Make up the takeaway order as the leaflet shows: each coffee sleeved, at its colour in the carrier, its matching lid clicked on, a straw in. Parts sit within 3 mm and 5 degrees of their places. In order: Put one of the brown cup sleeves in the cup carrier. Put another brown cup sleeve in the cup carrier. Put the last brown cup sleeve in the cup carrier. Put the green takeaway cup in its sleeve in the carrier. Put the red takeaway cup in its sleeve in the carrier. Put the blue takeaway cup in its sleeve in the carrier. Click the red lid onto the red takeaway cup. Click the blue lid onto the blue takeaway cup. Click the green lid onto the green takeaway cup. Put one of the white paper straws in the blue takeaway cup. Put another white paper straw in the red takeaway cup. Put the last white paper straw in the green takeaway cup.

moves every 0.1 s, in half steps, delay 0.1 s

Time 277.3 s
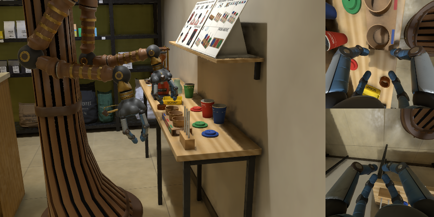C516 R472627583523596485558499581025t500478679i523500679m500523679r477500679e355540611 L506617718526597498443513419089t500554678i555500679m500445679r445500679e388561743

L510508539500498497500
L505504518
hold
hold
hold
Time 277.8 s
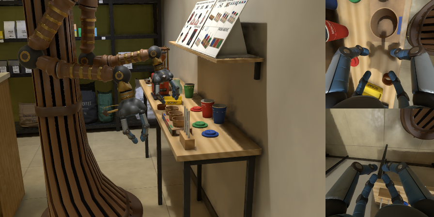C516 R472627583523596485558499581025t500478679i523500679m500523679r477500679e355540611 L508619725527596497443514419089t500554678i555500679m500445679r445500679e387561743

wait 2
Lt500503502i505500501m500497501r495500501
Lt500516504i520500503m500484503r480500503
Lt500532504i552500500m500465503r447500500
Lt500546500i579500482m500454500r424500484
Lt500536497i566500477m500461496r433500476
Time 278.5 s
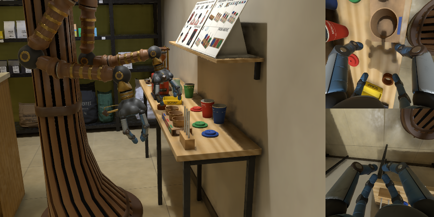C516 R472628583523596485558499581025t500478679i523500679m500523679r477500679e355540611 L508619725528596497444514419138t500579683i591500683m500421683r410500683e387561743

Lt500521496
Lt500511497i514500489r483500488
Li506500495m500497499
Lt500503499
L500498503t500494500i502500498m500502500r499500499
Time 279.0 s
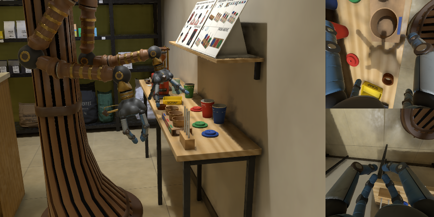C516 R472628583523596485558499581025t500478679i523500679m500523679r477500679e355540611 L508619725528596497444514419195t500612679i644500659m500391679r355500659e387561743

L504496512504502499500t500486500m500508500
L508494526509506499500t500487500m500512500
L513492540516508498500t500490500m500512500
L517488552520510498500t500494500m500511500
L520486557522510497500t500495500m500512500
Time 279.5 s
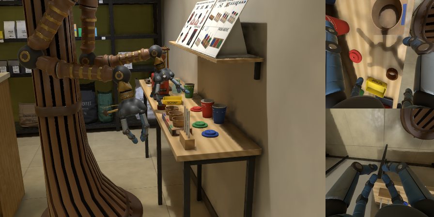C516 R472627583523596485558499581025t500478679i523500679m500523679r477500679e355540611 L511617732529596504440522423172t500596679i644500660m500404679r356500659e388561743

L521488558523510498500t500495500m500512500
L521488558523510498500t500494500m500512500
L521488558523512498500t500493500m500512500
L519490558523512498500t500492500m500512500
L519492558524510500500t500492500m500512500
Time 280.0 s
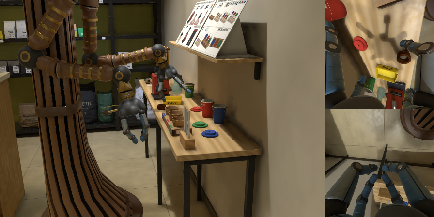C516 R472628583523596485558499581025t500478679i523500679m500523679r477500679e355540611 L517614749531593521432537437144t500586679i644500660m500423679r356500659e392562742

L521492558524510500500t500492500m500512500
L521492558523510501500t500492500m500512500
L520492559523510501500t500491500m500505500
L521492558523510501500t500491500m500505500
L521496558523510501500t500489500m500504500
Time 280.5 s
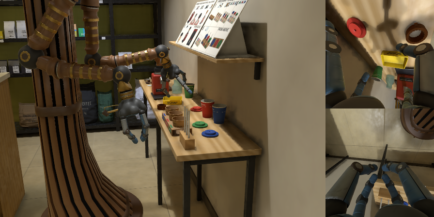C516 R472628583523596485558499581025t500478679i523500679m500523679r477500679e355540611 L523612766533587537426548453116t500573679i644500660m500437679r356500659e396562741

L521498558524510503500t500488500
L521498558524510503500t500495499i502500498m500509498r499500499
L523498560522510504500t500499500m500501500r498500498
L521502561522510507500t500499500m500501500
L523504560522510507500t500488498i501500499m500513497r500501500
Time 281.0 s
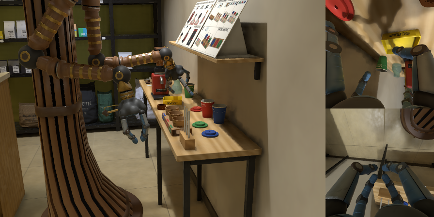C516 R472627583523596485558499581025t500478679i523500679m500523679r477500679e355540611 L530612783534579551420553472099t500562679i643500660m500444678r357500660e402563739

L523504560522510507500t500499500i503500497m500498500r497500497
L523506560521510509500t500500501i505500496
L524508559519510513500
L525510556518510515500i503500497r496500496
L523510550514510517500
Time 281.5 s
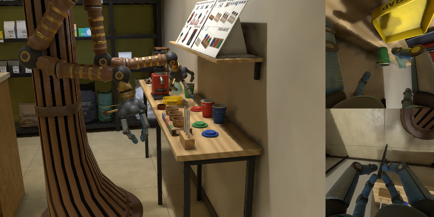C516 R472627583523596485558499581025t500478679i523500679m500523679r477500679e355540611 L537614800531572562412547490097t500559679i646500658m500442678r357500660e411562737

L521508544511510519500
L519506538507508520500
L516508533503508522500e557490484
L513506525501506519500
L510502515500506514500
